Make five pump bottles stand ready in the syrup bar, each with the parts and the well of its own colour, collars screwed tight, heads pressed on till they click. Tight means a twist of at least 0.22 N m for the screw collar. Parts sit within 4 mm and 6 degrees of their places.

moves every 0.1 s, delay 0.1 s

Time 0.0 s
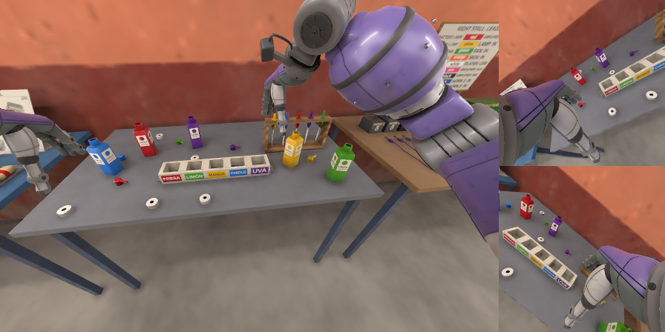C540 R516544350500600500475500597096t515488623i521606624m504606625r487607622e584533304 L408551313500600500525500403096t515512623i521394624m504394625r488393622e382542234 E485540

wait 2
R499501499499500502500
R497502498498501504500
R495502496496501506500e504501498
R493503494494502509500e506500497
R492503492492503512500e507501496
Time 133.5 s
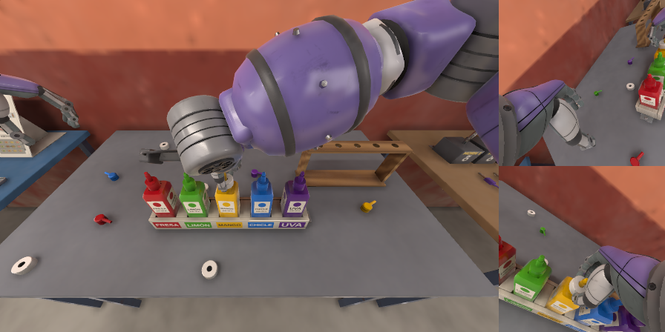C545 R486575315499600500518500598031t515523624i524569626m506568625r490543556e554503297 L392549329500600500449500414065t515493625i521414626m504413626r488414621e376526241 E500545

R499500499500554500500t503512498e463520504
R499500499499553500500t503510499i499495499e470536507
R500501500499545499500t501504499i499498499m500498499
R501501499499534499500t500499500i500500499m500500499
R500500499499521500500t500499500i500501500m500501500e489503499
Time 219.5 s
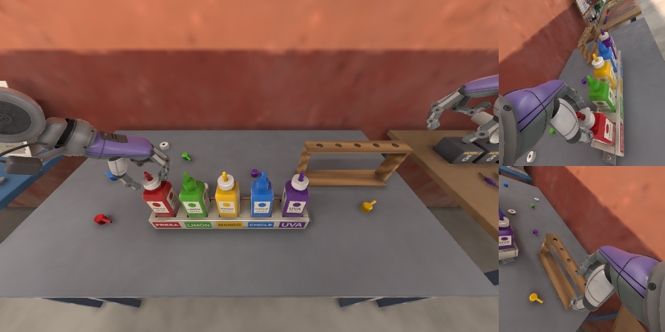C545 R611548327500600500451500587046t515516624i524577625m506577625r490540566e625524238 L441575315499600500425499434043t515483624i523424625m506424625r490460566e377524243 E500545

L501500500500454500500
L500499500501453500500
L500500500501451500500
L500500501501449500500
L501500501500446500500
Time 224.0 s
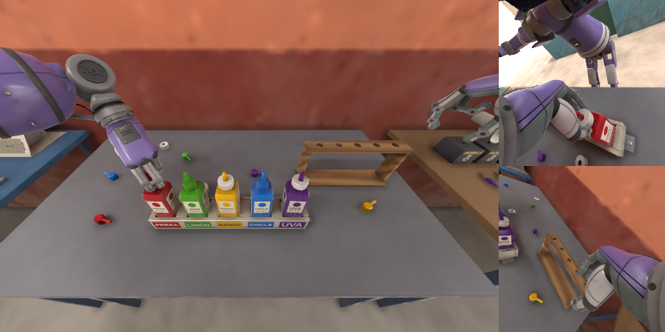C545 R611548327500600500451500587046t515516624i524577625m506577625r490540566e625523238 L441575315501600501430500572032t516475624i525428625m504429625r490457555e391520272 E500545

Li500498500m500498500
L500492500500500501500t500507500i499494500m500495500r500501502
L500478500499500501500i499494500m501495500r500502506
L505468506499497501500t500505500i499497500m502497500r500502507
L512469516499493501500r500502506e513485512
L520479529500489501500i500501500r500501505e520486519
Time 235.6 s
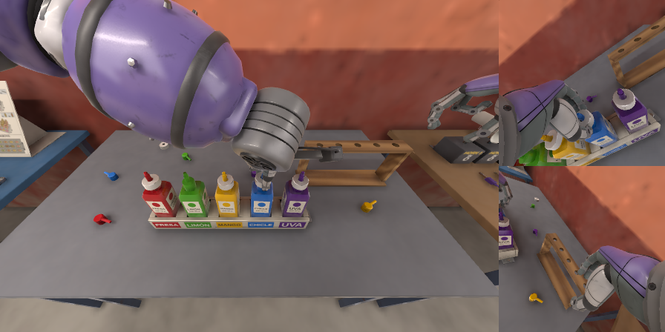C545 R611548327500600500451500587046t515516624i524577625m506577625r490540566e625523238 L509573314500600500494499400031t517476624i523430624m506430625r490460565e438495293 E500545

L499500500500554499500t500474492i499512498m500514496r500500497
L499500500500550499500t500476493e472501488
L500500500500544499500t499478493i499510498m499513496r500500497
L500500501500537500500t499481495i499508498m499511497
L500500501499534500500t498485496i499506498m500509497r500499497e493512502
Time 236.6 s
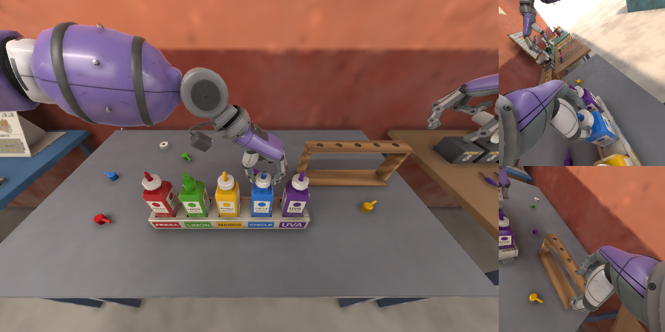C545 R611548327501600500451500587046t515516624i524577625m506577625r490540566e625523238 L509573314500600501401499513031t516476624i524430625m506430625r490458556e419515293 E500545

L501500500499555500500t499485496i499506499m500509497r499499500e539523519
L501500500500556501500t499483496i499507499m500510497
L501500500500557501500r500499500e554507515
L501500499500555501500
L501500499500556501500t498484496e554501507
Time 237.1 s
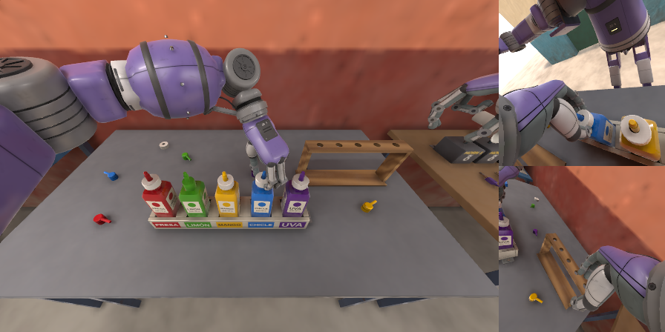C545 R611548327501600500451501587046t515516624i524577625m506577625r490540566e625523238 L509573314501600501447500585030t516475624i523431625m506430625r489457556e436522300 E500545

L501500500500553501500t499489498i500504499m500506498
L501500500500544501500t500497500i500501500m500502500e538496500
L500500499500531502500t500501500i500499500m500499500
L500500499500517502500i500498500m500498500e514492498
L500500500t499501500i500497500m500497500
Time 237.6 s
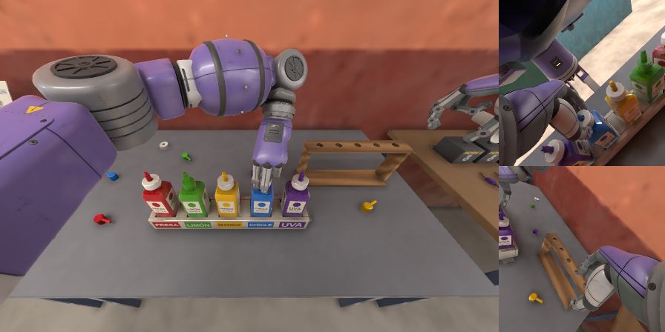C545 R611548327500600500451500587046t515516624i524577625m506577625r490540566e625523238 L509573314501600500525500597032t517477625i524430625m506430626r489457556e457522301 E500545

Lt499501500i500497500m500497500
Lt499504500i500496500m500496500r500501502
Lt498504499r500502506
L500500500501492500500r501503507
L500500500501481500500t499501500r500502506
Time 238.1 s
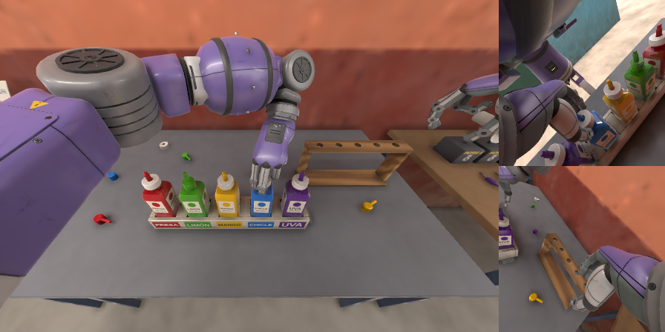C545 R611548327500600500451500587046t515516624i524577625m506577625r490540566e625523238 L509573314500600499531501595041t516481625i524425625m506425626r490458558e458520301 E500545

L499500500500467500500r500501504
L500500500500454500500r500500503e462501499
L500500500500448500500
L499499500500445499500e449494493
L499500500500444499500
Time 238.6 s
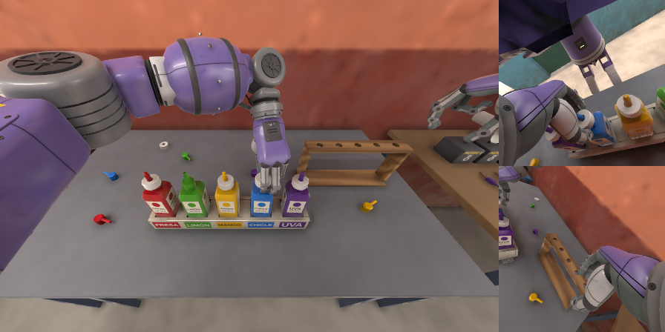C545 R611548327500600500451500587046t515516624i524577625m506577625r490540566e625523238 L509573314499600501459499591043t515482624i524425625m506424626r490460566e438520300 E500545

L500499500500445499500e450489485
L500500500500445499500e457481483
L500499500500445499500
L500499499500449498500e477465481
L500499499500455498500
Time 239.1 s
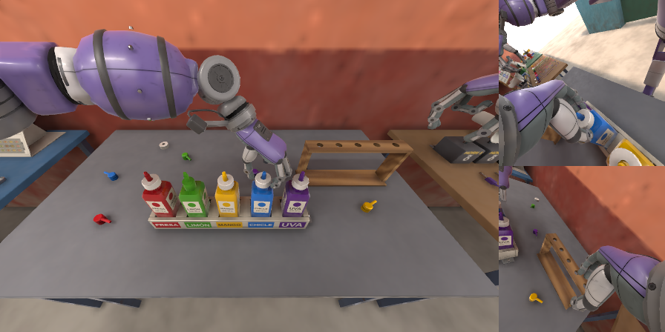C545 R611548327500600500451500587046t515516624i524577625m506577625r490540566e625523238 L509573314499600500401499516043t515482624i524425625m506424626r490460566e419509292 E500545

L501499500501459499500e510441481
L501499500501465500500
L500499500500472500500
L499500499499475500500e522469488
L499501499499476500500e506492497
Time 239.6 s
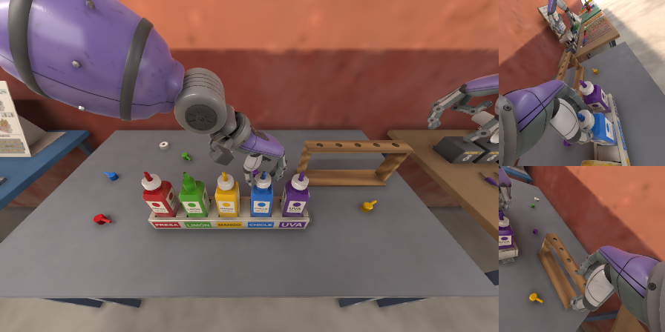C545 R611548327500600500451500587046t515516624i524577625m506577625r490540566e625523238 L509573314499600500411499454043t515482624i524425625m506424626r490460566e428484283 E500545

L500501499500469500500e494516509
L501500501501457500500e494531519
L500499502501448499500
L500499501501445499500
L501499500501444500500e547501513
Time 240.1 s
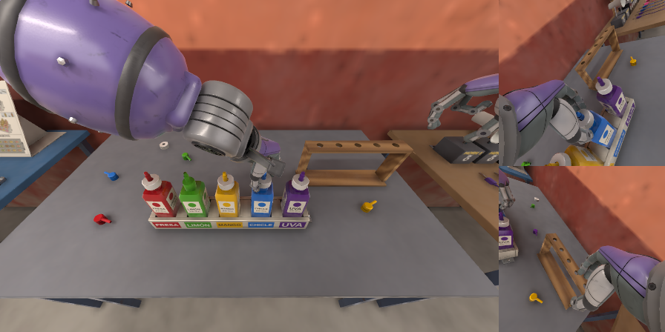C545 R611548327501600500451501587046t515516624i524577625m506577625r490540566e625523238 L509573314500600499453499412043t515482624i524425625m506424626r490460566e429492288 E500545

L501500500500445501500e548509514
L500500500500450501500t500495500i500505500m500505500
L500501499499461501500
Lt500495500m500505500
L500501499500505501500t500499500i500499500m500501500
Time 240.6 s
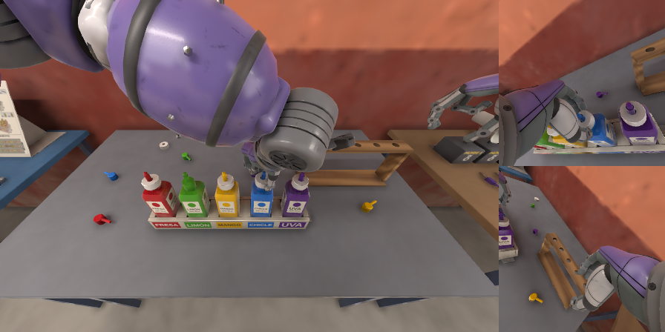C545 R611548327501600500451501587046t515516624i524577625m506577625r490540566e625523238 L509573314501600500540500408036t515479625i524428625m506428626r490460566e450494294 E500545

L499500500500528501500t501491498i500504499m500504498r500500499e478497497
L499500500500544500500t502481495i499509498m500509497r500500497
L500500500500552500500t501479494i499510498m500510497e451502493
L499500500500554500500t500478494i499510498m500511497r500500497
L499500500499555500500t500477493i499511497m500511496r500500497e450510489
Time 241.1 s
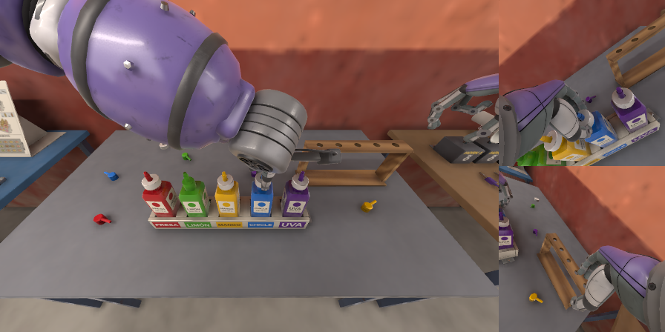C545 R611548327500600500451500587046t515516624i524577625m506577625r490540566e625523238 L509573314500600500492500400030t516476624i524431625m506430625r490460563e437495293 E500545

L499500500499555500500t500476493i499512497m500513496e458508488
L499500500500549499500t500479494i499510498m500511496r500500497e475499488
L500500500500542499500t499481495i498509498m499510497
L500500500500535499500t499482495i498508498r500499497
L500500501499533499500t499484496m500509498e492515503
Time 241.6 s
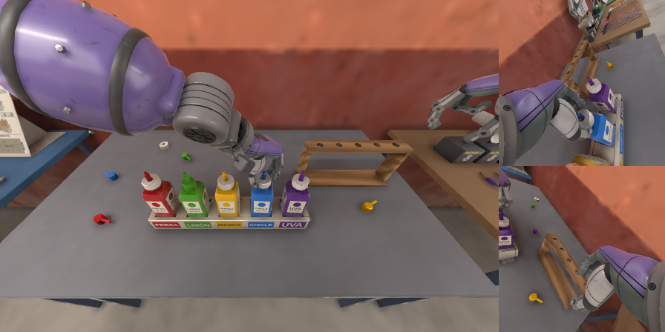C545 R611548327500600500451501587046t515516624i524577625m506577625r490540566e625523238 L509573314499600500417499444030t516475624i524431625m506430625r490460559e420496287 E500545

L500500501499535500500t500485497i499507499m500508498r500499498
L500500501500537500500t499486497r500499499
L500500500500540500500t499486497i500506499m500507498r500499499
L500500501500545500500t499487497i500505499r500499499e513536515
L500501501500552500500t499489497i500504499m500505498e528528518
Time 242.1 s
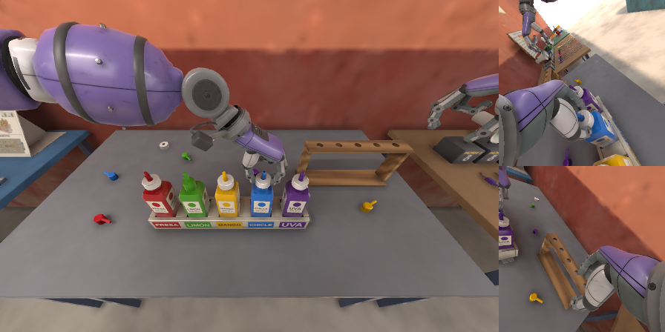C545 R611548327501600500451500587046t515516624i524577625m506577625r490540566e625523238 L509573314499600500401499512030t515476624i524431625m506430625r490458556e419515293 E500545

L500501500500556500500t499490498
L500500500500556500500t499492498i499503499
L501500500500557500500t499490498i499504499e551509514
L501501500500555501500t499488497i499505499m500506498
L501500500501556501500t499486497i499506499m500507498e554500507
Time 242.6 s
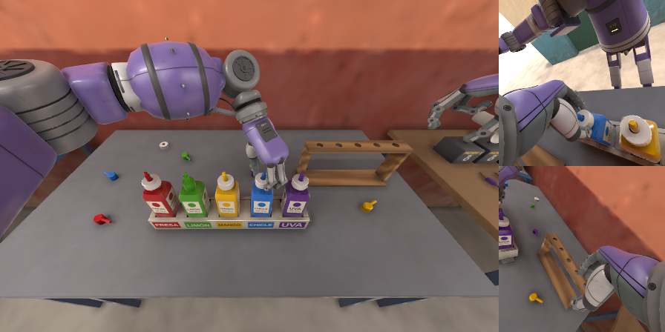C545 R611548327501600500451501587046t515516624i524577625m506577625r490540566e625523238 L509573314501600500446501584031t515477624i524431625m506430625r490457556e436523300 E500545

L501500500501553501500t499490498i500504499m500505499
L500500500501543501500t500497500i500501500m500501500e536496500
L500500500501529502500t500501500i500499500m500499500e525488498
L500500500501504502500t500501500i500498500m500498500
L500500500501482501500t499502500i500497500m500498500e489493500
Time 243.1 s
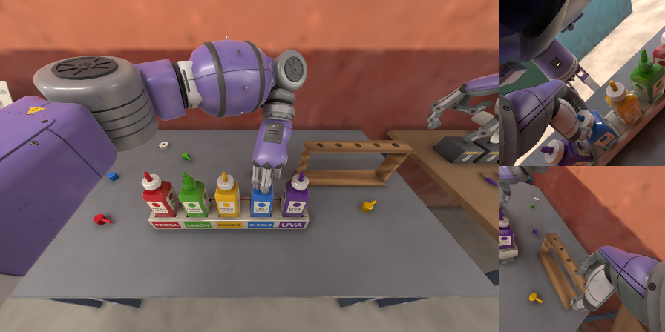C545 R611548327500600500451500587046t515516624i524577625m506577625r490540566e625523238 L509573314500600499526501597033t516478625i524430625m506429625r490457556e457520301 E500545

L499501500501462500500t499502500i500497500m500497500
L499500501501451501500t499504500i500496500m500496500
L499500501500445500500t500503500
L500499500500444500500r500501503e447498491
L499500500500444500500r500501505e448492487
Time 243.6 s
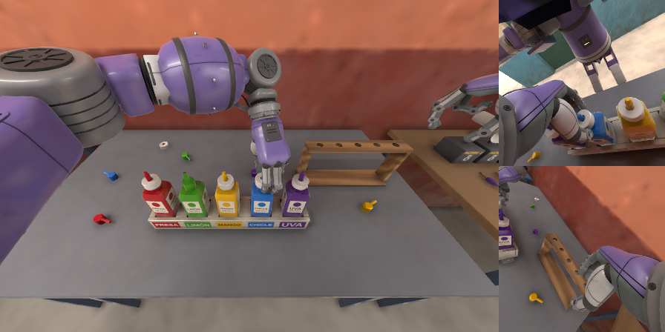C545 R611548327500600500451500587046t515516624i524577625m506577625r490540566e625523238 L509573314499600500461499592042t515482625i524425625m506425625r490457556e442520301 E500545

L499500500500444499500r500501505
Re500500501 L500500500500444499500r500501506e458478481
L500499500500447499500r500501505
L500499500501454499500i500499500r500501504e483462482
L500499500501460499500
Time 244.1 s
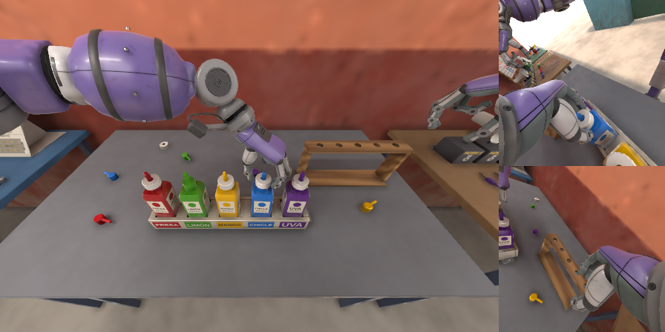C545 R611548327500600500451500587046t515516624i524577625m506577625r490540566e625523238 L509574314499600499401499511043t515483625i524425625m506424625r490459564e419508291 E500545

L500499500501464499500e510450484
L501499500500468499500
L500500499500472500500
L499501499500475500500e519472490
L500500499500475500500e503496499
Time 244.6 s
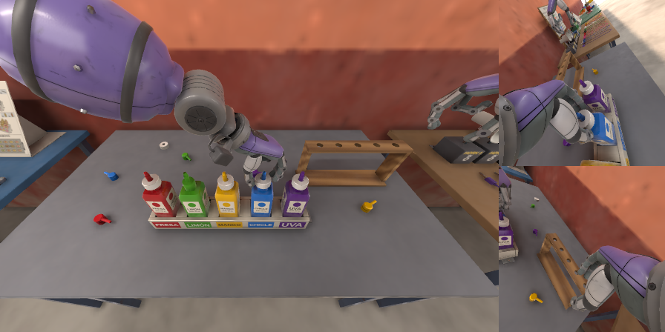C545 R611548327500600500451501587046t515516624i524577625m506577625r490540566e625523238 L509574314499600500411499454043t515483625i524424625m506424625r490460566e428485284 E500545

L500500500499468500500e492521511
L500499501500456500500e497533519
L501499502501447500500
L501499501501445500500
L501500500501445500500
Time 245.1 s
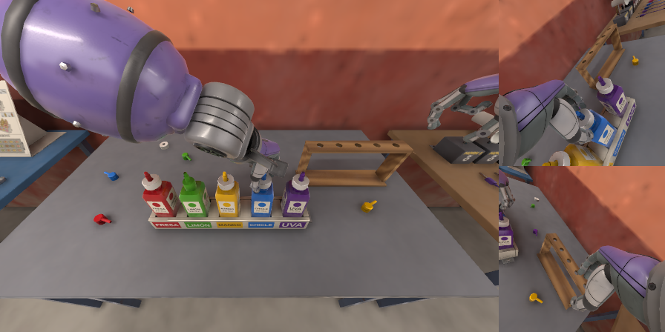C545 R611548327501600500451501587046t515516624i524577625m506577625r490540566e625523238 L509574314500600499456499410043t515483625i524424625m506424625r490460566e429494289 E500545

L500501500500444500500t500499500m500501500e549508513
L500500500500452501500t500494500i500505500m500505500
L500500499500462501500
L501500498500476501500t500494500i500505500m500505500
L500501499t500499500i500499500m500501500
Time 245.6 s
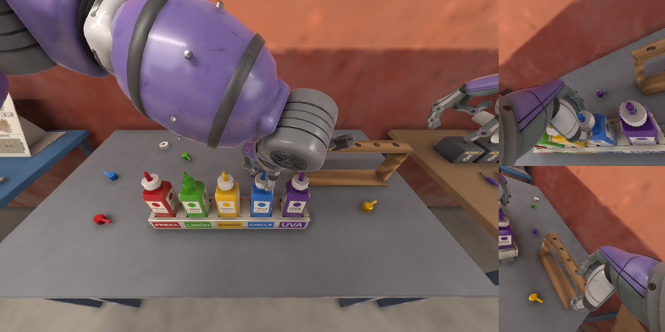C545 R611548327501600500451501587046t515516624i524577625m506577625r490540566e625523238 L509573314501600500545500411035t515478625i524428625m506429625r490460566e451496295 E500545

Lt501491498i499503500m500504499r500500499
Lt502481495i499508498m500509497r500500497
Lt502480494i499509498
L500500500500503500500t502483495m500508497r500500497
L500500500500512500500t501482495i499509498m500510497r500500497
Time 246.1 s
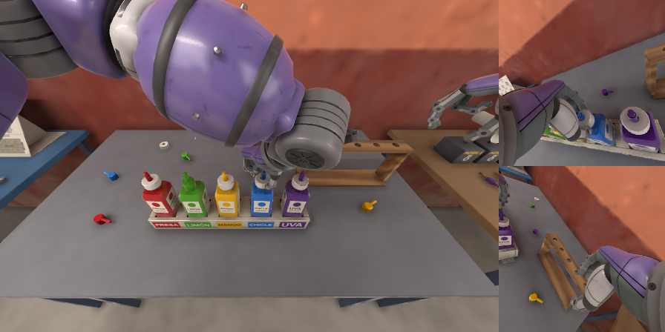C545 R611548327500600500451500587046t515516624i524577625m506577625r490540566e625523238 L509573314500600500548500412030t515475624i524429625m506430625r490460563e451496295 E500545

L500500500500525500500t501483496
L500500500500540500500m500509497r500500497
L500500500500550500500e453502494
L499500500499554500500r500499497
L500500500499556500500t500483496i499508499m500508498e448507488
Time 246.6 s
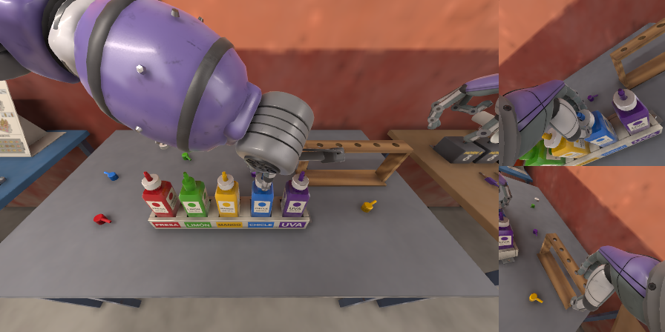C545 R611548327500600500451500587046t515516624i524577625m506577625r490540566e625523238 L509574314499600500487500401030t515476624i524430625m506431625r490460559e433498293 E500545

L500500500500553499500t500485496i499507499m500507498
L500500499500552499500r500499499e469501487
L500501499499544499500t500486497m500507498
L500500500499538499500t500488497i499506498m500506498r500499499
L500500501500534499500r500499499e493509500
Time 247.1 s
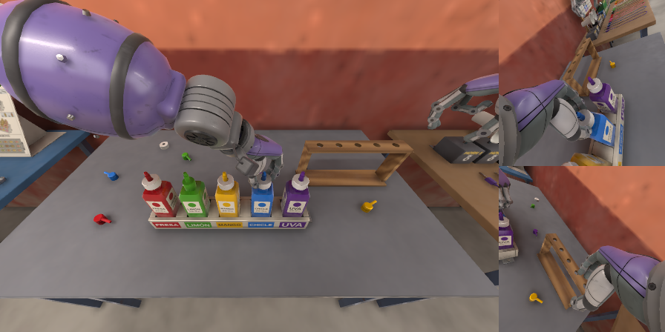C545 R611548327500600500451500587046t515516624i524577625m506577625r490540566e625523238 L509574314499600500415499447030t515476624i524430625m506431625r490458556e419500288 E500545

L500500501500534500500t500488497i500505499
L500500500500535500500t500486497i500506499
L500500500500537500500t500484497i499508499m500508498e499536511
L500500500500544500500
L501500499500551500500t500486497i499507499m500507498e523532517
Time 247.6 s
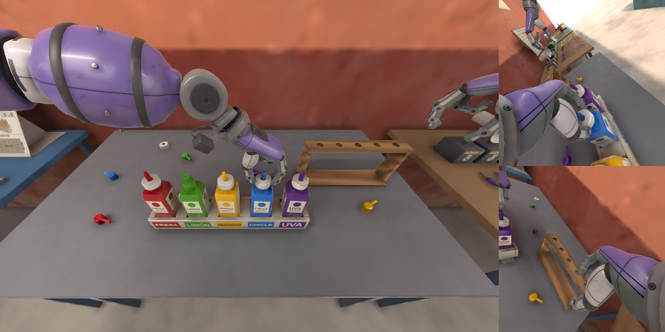C545 R611548327500600500451500587046t515516624i524577625m506577625r490540566e625523238 L509574314500600500400500500030t515475624i524430625m506431625r490457556e417511291 E500545

L500501499500554500500t500489497i499506499m500506498
L500501500500556500500t500491498i500504499m500504498e544514517
L500501500500556500500t500493498i500503499
L501501500501556501500m501504499r500500501
L500501500501556501500t500492498i499504499e553502508
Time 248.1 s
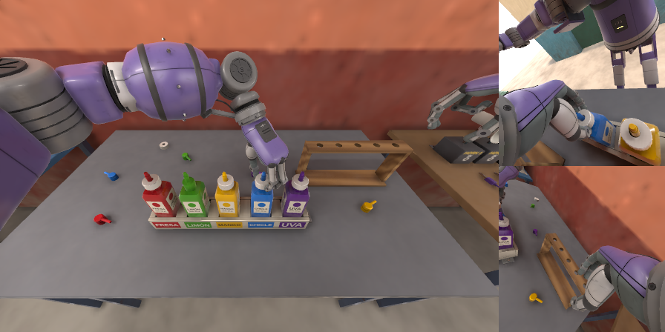C545 R611548327501600500451500587046t515516624i524577625m506577625r490540566e625523238 L509574314501600500441501581031t515476624i524430625m506430625r490457556e435523299 E500545

L500500500501556501500t500491498m500505499
L500500500501546501500t500496500i500502500m500502500e540495501
L500500500501534502500t500501500i500499500m499500500r500500499
L499500500501512502500m500498500e511487498
L499501500501488501500t499501500i500498500m500497500
